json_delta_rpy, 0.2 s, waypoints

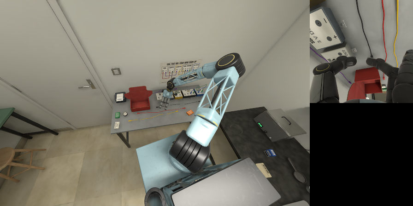R 668 -169 93, 11 19 -97, -87 50 0, 24, tips 0 -25 158, 30 123 159, 0 23 160, -30 122 160. Camera 9 178 1026, 56 -20 -80, -34 -94 0

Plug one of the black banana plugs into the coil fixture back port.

{"arm": {"position": {"x": -10.7, "y": 55.9, "z": -9.5}, "rotation": {"roll": 6.3, "pitch": -0.9, "yaw": -4.8}, "thumb": {"thumb_x": 0.0, "thumb_y": -0.1, "thumb_z": 0.0}, "index": {"index_x": 0.0, "index_y": 2.5, "index_z": -2.4}, "middle": {"middle_x": 0.0, "middle_y": 0.0, "middle_z": 0.3}, "ring": {"ring_x": 0.0, "ring_y": 4.3, "ring_z": -4.2}}}
